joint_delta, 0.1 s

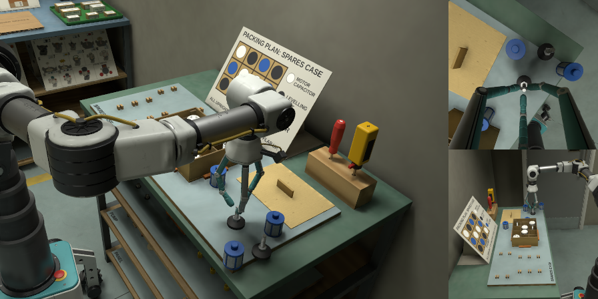R joints 122 74 -120 88 -83 87 2, 512 -459 77, 0 0 -100, -98 -17 0, 19, tips 0 -15 200, 14 8 199, -13 8 200. Torso joints 301. Base. Camera 111 -1102 764, 39 72 -57, 90 -44 7

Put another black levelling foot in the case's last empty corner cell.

R496501500501499494500492t500505500i496498500m505497500 B500500500
